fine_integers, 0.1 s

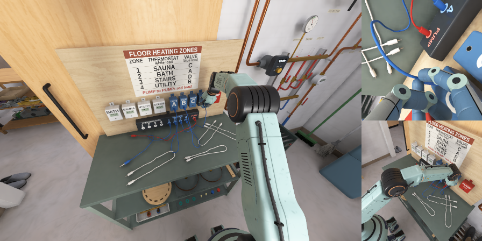R 683 -179 189, 37 0 -93, 93 0 37, 14, tips 0 27 100, 8 -2 143, -8 -2 144. Base. Camera 52 186 685, 72 -21 -66, -28 -96 0
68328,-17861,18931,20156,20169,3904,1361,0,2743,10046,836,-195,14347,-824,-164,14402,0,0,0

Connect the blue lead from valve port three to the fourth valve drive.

69281,-17831,18633,20128,20143,3941,1,0,2750,10039,-635,24,13678,486,27,13891,14,-1,2
